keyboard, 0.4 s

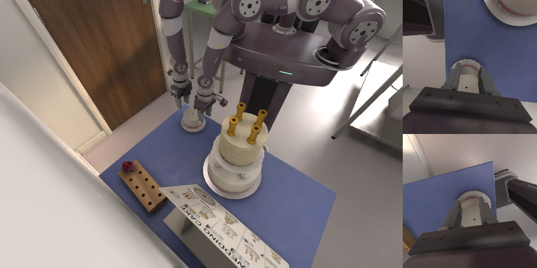R -91 655 677, -1 100 -1, 66 1 75, 40. L 18 654 589, 0 100 0, -65 0 -76, 41. Base. Camera 765, 0 80 60, 100 0 0

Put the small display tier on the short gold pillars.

L> a6 f2 w2
